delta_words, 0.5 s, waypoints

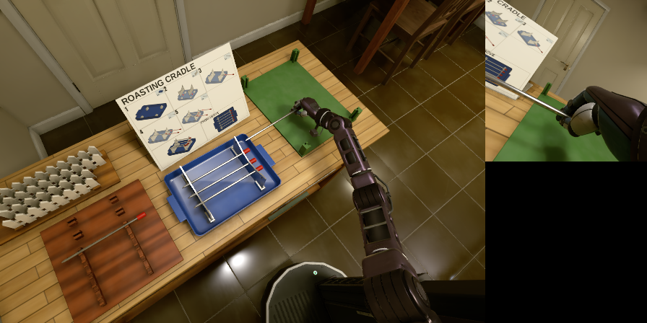R 251 831 603, -42 85 32, -38 -49 79, 0, tips 13 40 101, 21 42 105, 5 38 102, -9 36 47, -18 35 43. Base. Camera 1695, 6 91 42, 100 -6 0

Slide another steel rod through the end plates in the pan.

R left 7 near 4 tipaway 0t504525485i495485492m499490493r500500500l501499501 B500500500
